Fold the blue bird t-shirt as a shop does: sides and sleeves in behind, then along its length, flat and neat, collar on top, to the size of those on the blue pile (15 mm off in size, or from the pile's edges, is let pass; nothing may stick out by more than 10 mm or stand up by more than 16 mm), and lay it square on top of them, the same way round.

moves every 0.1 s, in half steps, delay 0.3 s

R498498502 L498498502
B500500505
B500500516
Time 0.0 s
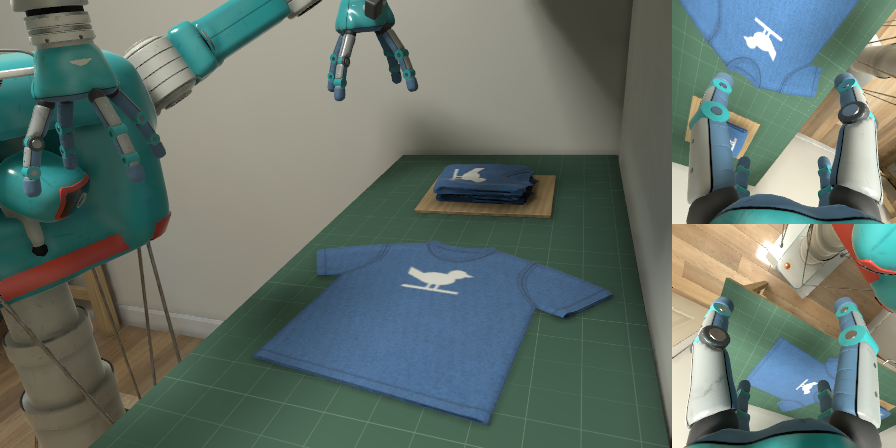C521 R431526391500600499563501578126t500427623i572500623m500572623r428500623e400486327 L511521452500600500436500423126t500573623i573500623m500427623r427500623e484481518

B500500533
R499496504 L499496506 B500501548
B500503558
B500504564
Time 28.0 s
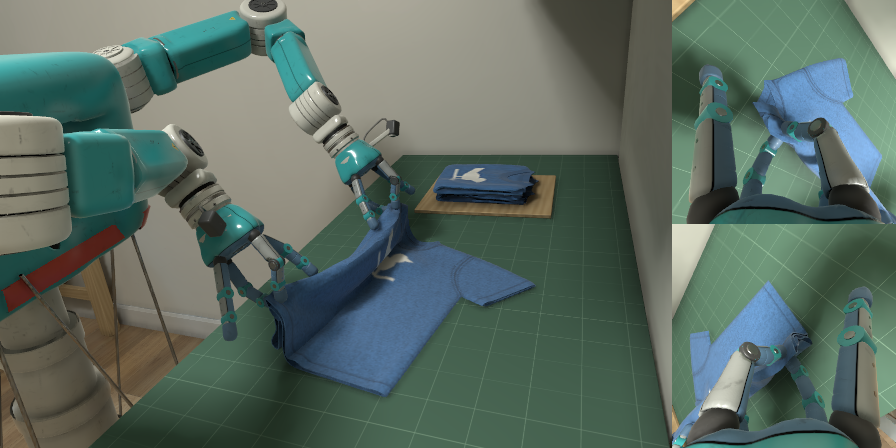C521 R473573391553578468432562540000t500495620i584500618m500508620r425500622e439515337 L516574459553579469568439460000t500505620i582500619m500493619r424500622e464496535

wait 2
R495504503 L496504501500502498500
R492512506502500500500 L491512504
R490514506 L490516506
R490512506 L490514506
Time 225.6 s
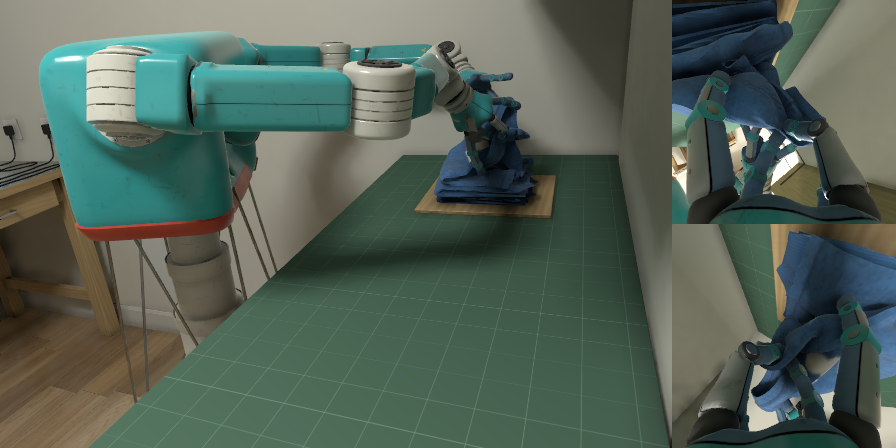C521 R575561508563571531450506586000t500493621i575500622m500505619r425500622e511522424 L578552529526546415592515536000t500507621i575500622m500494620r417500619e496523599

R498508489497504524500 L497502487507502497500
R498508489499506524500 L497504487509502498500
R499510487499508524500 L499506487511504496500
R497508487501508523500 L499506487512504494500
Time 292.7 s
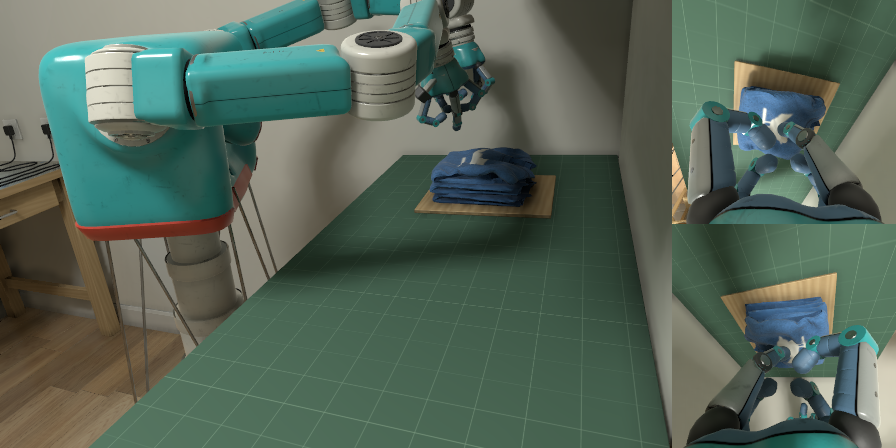C521 R551549497525595517482487597005t500500623i520500591m500519591r481500591e512514421 L570549539515599492582492557005t500499623i519500591m500481591r481500591e502490584

Lt500513505i504500511m500496511r496500511
Lt500538508i519500528m500481528r481500527
Lt500559503i541500532m500459532r459500532
Lt500555497i549500521m500451521r451500521
Lt500541492
Li519500499m500481499r481500499
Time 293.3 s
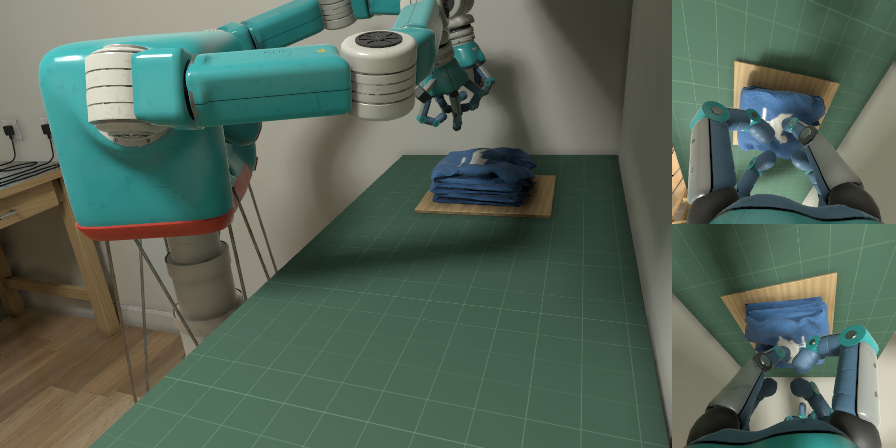C521 R551549497525595518482487597005t500500623i520500591m500519591r481500591e512514421 L570549539515599492582492557022t500512628i523500602m500477602r477500602e502490584

hold
hold
Rt500499501i500500501m500501501r500500501
Rt500487505i503500511m500504511r496500511
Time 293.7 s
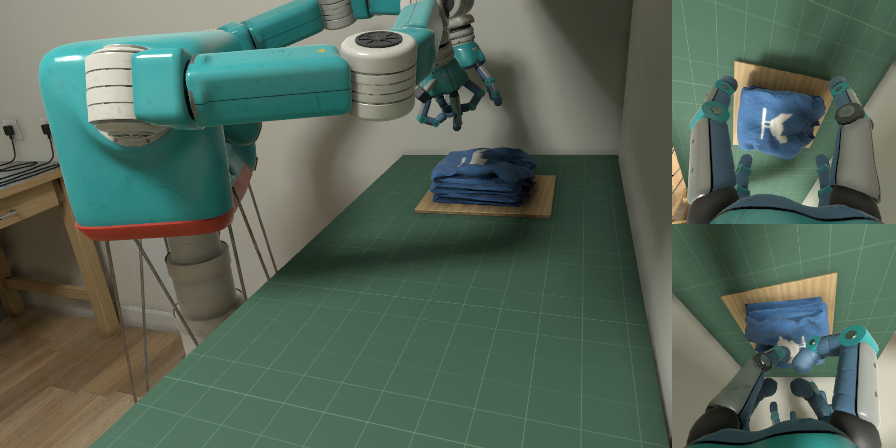C521 R551549497525595518482487597005t500500623i520500591m500519591r481500591e512514421 L570549539515599492582492557123t500567625i569500624m500431624r431500624e502490584

Rt500463508i519500528m500519528r481500527
Rt500441503i541500532m500541532r459500531
Rt500445497i549500521m500549521r451500521
Rt500459492
Rm500520499
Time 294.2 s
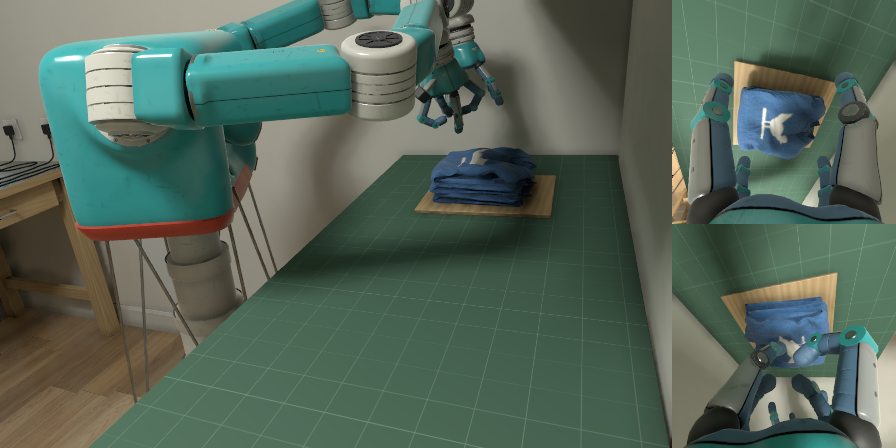C521 R551549497525595517482487597013t500494626i521500597m500521596r479500597e512514421 L570549539515599492582492557126t500573623i573500623m500427623r428500623e502490584

Rm500507499
Ri502500499
Lr499500500
Li504500498r495500498
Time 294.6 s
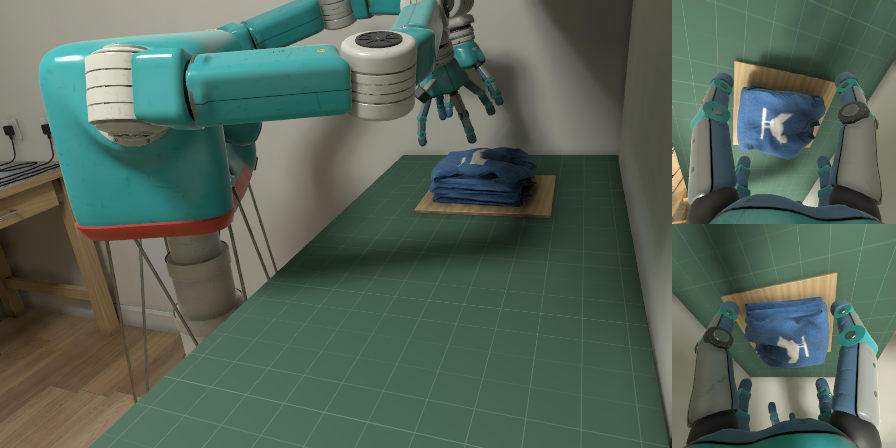C521 R551549497525595518482487597126t500430625i570500624m500570624r429500624e512514421 L570549539515599492582492557126t500573623i573500623m500427623r428500623e502490584

Li511500494r488500494
Li515500491r481500488
Li520500487r483500489
Li514500491
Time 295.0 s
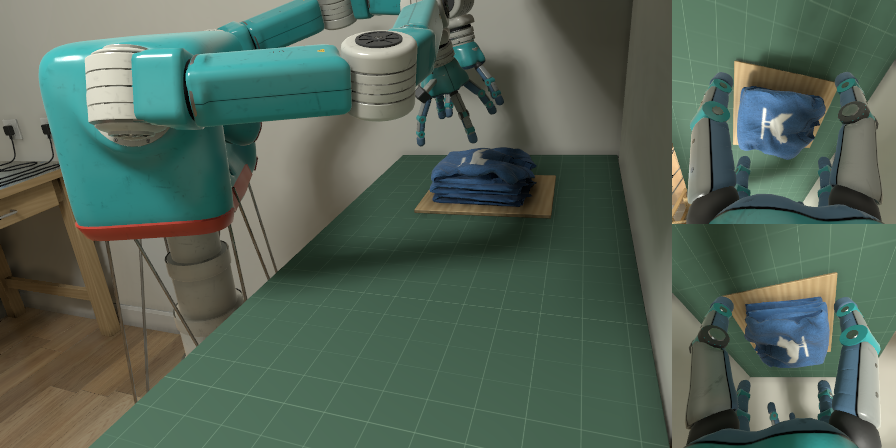C521 R551549497525595518482487597126t500427623i572500623m500573623r428500623e512514421 L570549539515599492582492557126t500573623i574500623m500427623r425500623e502490584

Li510500493r492500494
hold
hold
R498498498 L502498498t500495500m500505500
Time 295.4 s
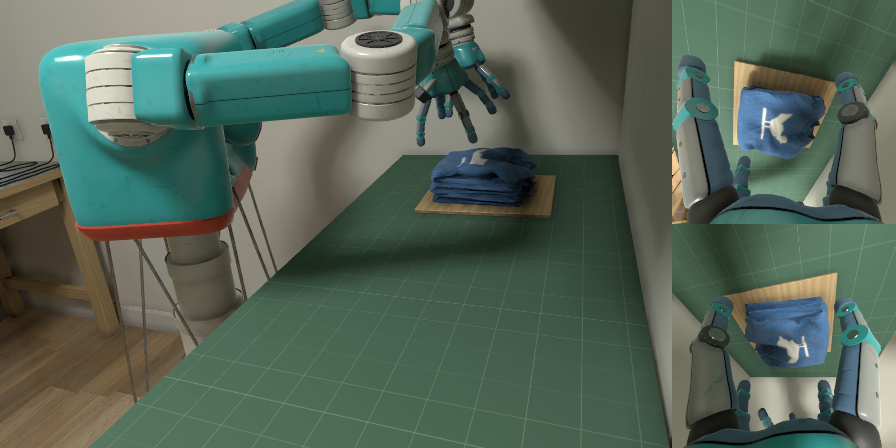C521 R551549497525595518482487597126t500427623i572500623m500573623r428500623e512514421 L570549539515599492582492557126t500573623i594500611m500427623r408500612e502490584

R498498498500498500500 L505500495t500488500m500512500
R499498496 L506502491t500488500
R499498496502498498500 L506500491498502500500t500490500m500510499
R497498495 L506500491t500493499m500510499
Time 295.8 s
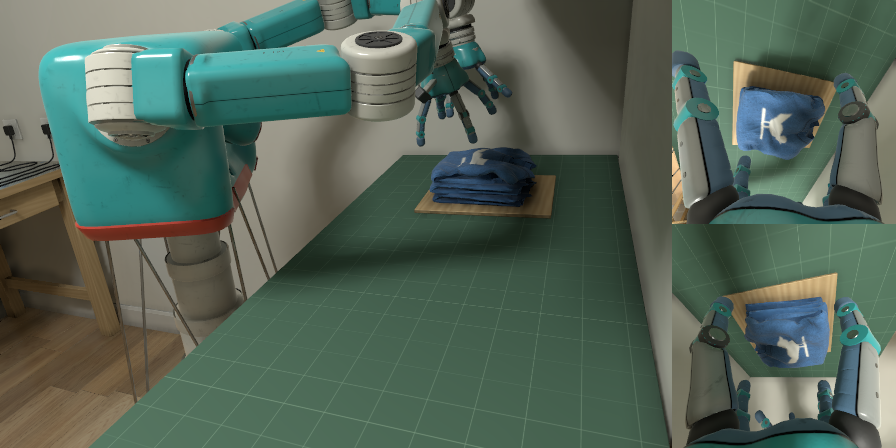C521 R551549496525595518482487597126t500427623i572500623m500573623r428500623e512515421 L570549538515599492582492557126t500570623i596500609m500430624r404500609e502490583

R497496495502500498500 L506502491498500500500t500494500m500511500
R499496496502500498500 L507504489498500500500t500495500m500512500
R499498496502498498500 L509504490498500500500t500494500m500512500
R499498494 L509504490498500500500t500493500m500512500
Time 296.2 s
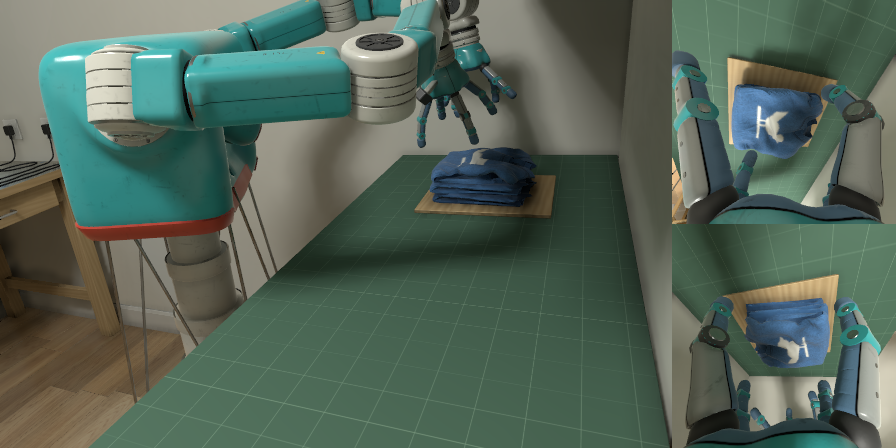C521 R551549495526595519480486597126t500427623i572500623m500573623r428500623e512515420 L572550536515598491582493556100t500557623i596500609m500444623r404500609e503491581

R497498493502498500500 L509504490498500500500t500492500m500512500
R497498495504498499500 L509504490496500499500t500492500m500512500
R499498494 L509504488t500492500m500512500
R499498494502500498500 L509506490498502500500t500493500m500512500
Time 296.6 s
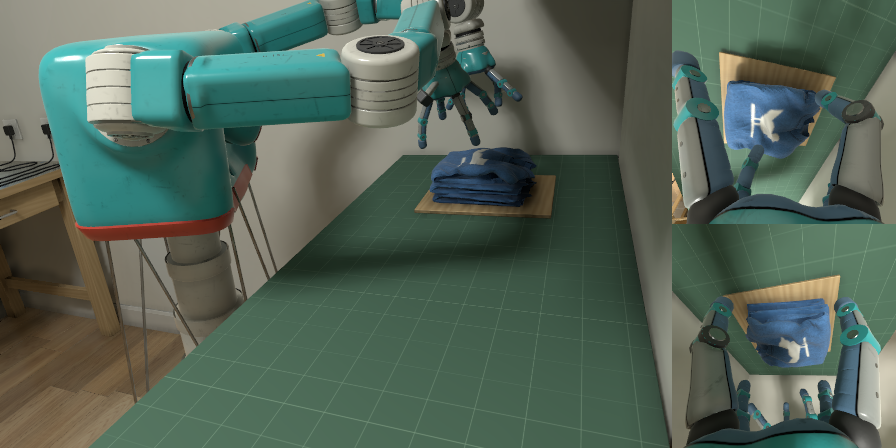C521 R551549494526594521479485597126t500427623i572500623m500573623r428500623e512516418 L574552534515598489582494556079t500550623i596500609m500458623r404500609e504493578

R497498493504498499500 L510506490498502500500t500488500m500512500
R498498491 L510506490t500488500m500506500
R498498491502498498500 L509506490496500499500t500488500m500506500
R497498495502498498500 L507508489t500487500m500504500
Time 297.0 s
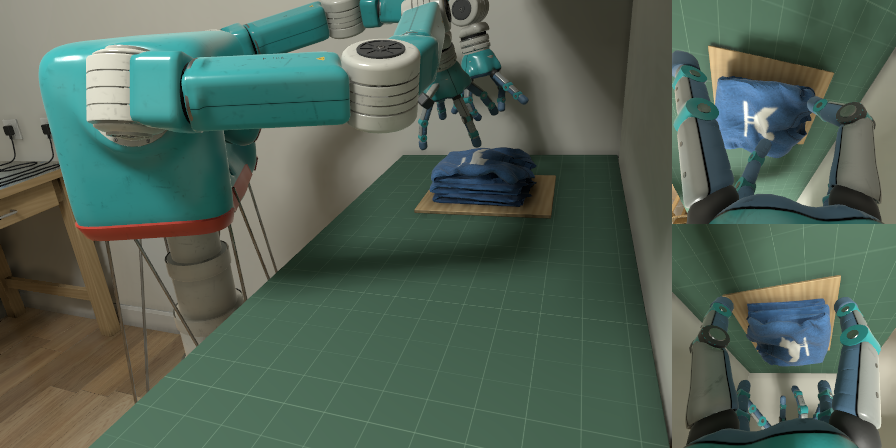C521 R551549493527593523478482596126t500427623i572500623m500573623r428500623e512517415 L577553532515598487583495556056t500541623i596500609m500471623r404500609e506495575

R499498494504498499500 L509508490498500500500t500496499m500507498
R500498492 L509508490498502500500t500486494i498500501m500523489r502500502
R498498491502498500500 L508510492496502499500t500497499i500500499m500504499r501500500
R497498495502498498500 L508510494t500487495i499500501m500515492r502500501
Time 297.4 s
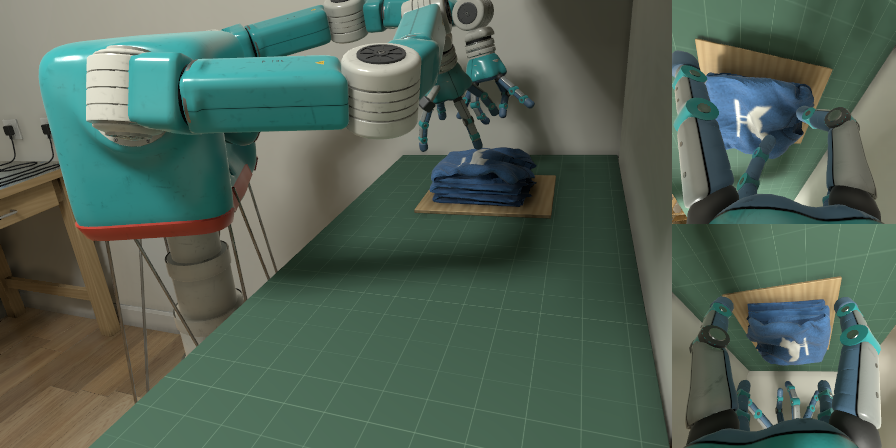C521 R551549492527593526476480595126t500427623i572500623m500573623r428500623e512518412 L579556529515598485583496556034t500525623i596500609m500478623r404500609e507497572

R499498496504498499500 L506510491498500500500t500503503i503500497m500489505r499500499
R500498492 L506508491498500500500t500503503i502500498r498500498
R498498491502498498500 L506510491496500499500i503500497r498500498
R497498493502498498500 L506510493t500502501r497500497
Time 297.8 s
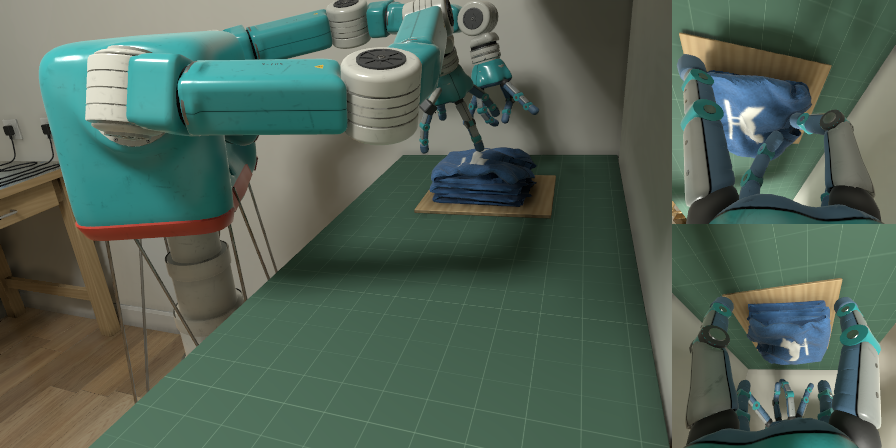C521 R551550490527592529475478594126t500427623i572500623m500573623r428500623e511519410 L581559528515597483583497555011t500516620i593500612m500491618r407500612e508500569

R499498494502498498500 L505510495498502500500
R499498494504500499500 L503508495498502500500r494500495
R499498494504500499500 L503508495498500500500
R497498495502498498500 L505508495498500500500r497500497
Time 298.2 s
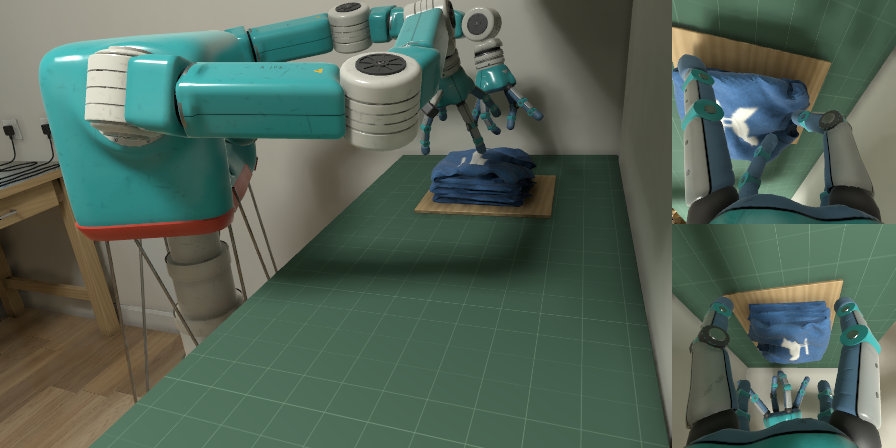C521 R552550489527591531474476593126t500427623i572500623m500573623r428500623e511520407 L583561526515597481583498555027t500521623i593500612m500480623r408500612e509503566

R497498495e498496489 L505510495498500500500r498500498
R499498496502498500500 L503510497498500500500
R499498496 L501508496498502500500r497500497
R497498493502500498500 L501506496498502500500r497500497
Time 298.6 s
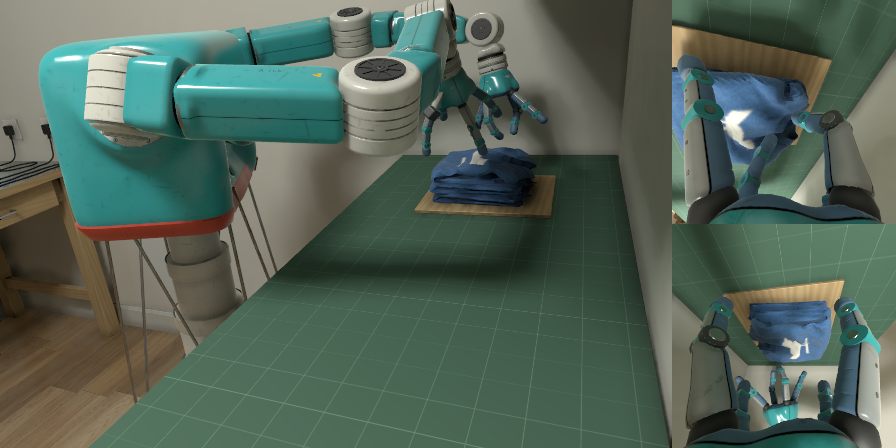C521 R552550487528590533473474593126t500427623i572500623m500573623r428500623e510521405 L584564524515597479584499555027t500521623i593500612m500480623r405500610e509505563

R497498495502500498500 L500506498498500500500
R499498496 L502506498r498500498
R498498498502498500500 L502504498498500500500
hold
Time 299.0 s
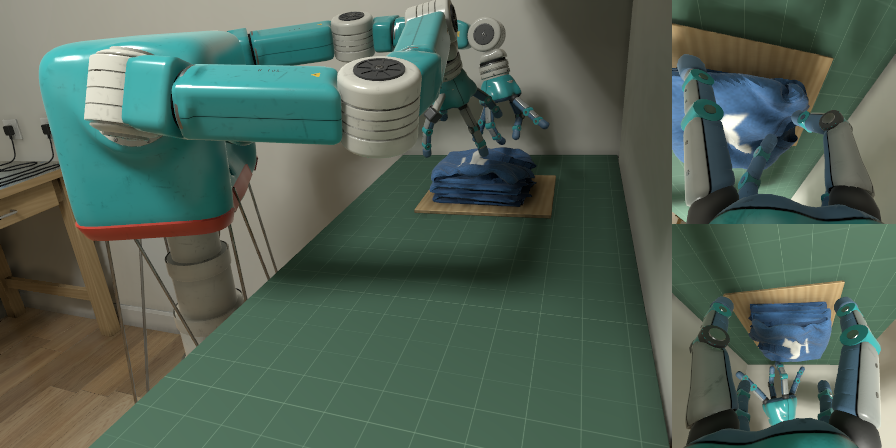C521 R552550486528589535472473592126t500427623i572500623m500573623r428500623e510521403 L585567524515596477584500554027t500521623i593500612m500480623r406500610e509508561

L498498500
hold
hold
hold
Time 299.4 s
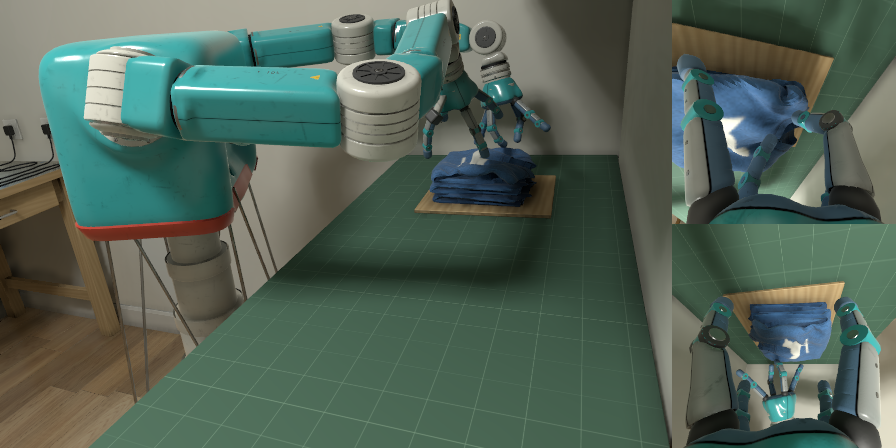C521 R552550486527589536471472592126t500427623i572500623m500573623r428500623e510522402 L586568523515596476584500554027t500521623i593500611m500480623r406500611e509509560

L498500500
L498504500
L498506500
L498508500
L498508500
L498508500500500498500
